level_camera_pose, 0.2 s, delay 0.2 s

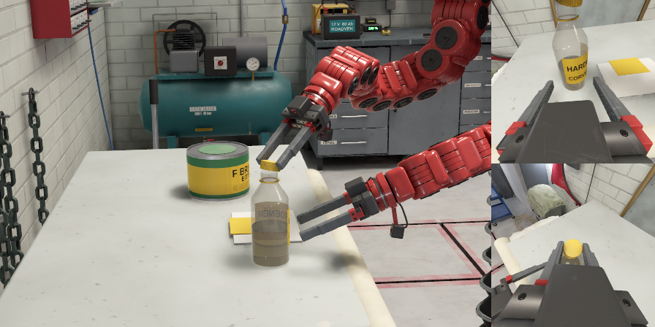R 40 379 1399, -57 55 -62, -73 0 68, 36. L 100 506 1389, -91 41 1, 1 -1 100, 80. Camera 1501, -1 26 96, 100 2 0
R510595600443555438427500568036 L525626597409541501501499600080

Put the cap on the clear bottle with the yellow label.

R509595598447563443427500568027
